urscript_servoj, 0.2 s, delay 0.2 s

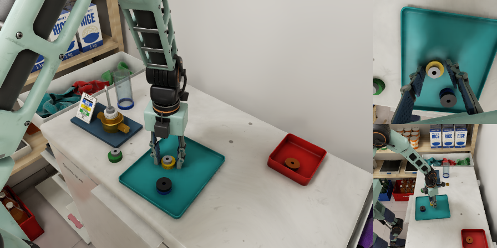R joints 0 39 14 114 -20 29 1, 463 91 26, 1 -1 -100, 47 -88 1, 51. Torso joints 412. Base. Camera 97 -269 605, 58 48 -66, 65 -76 3
servoj([-0.0026, 0.6783, 0.2527, 1.9960, -0.3497, 0.5056, 0.0162])
rq_move(161)
set_torso([0.412])
set_base([0.000, 0.000, 0.0000])

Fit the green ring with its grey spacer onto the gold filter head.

servoj([0.0096, 0.6385, 0.2705, 2.0010, -0.3336, 0.5408, 0.0049])
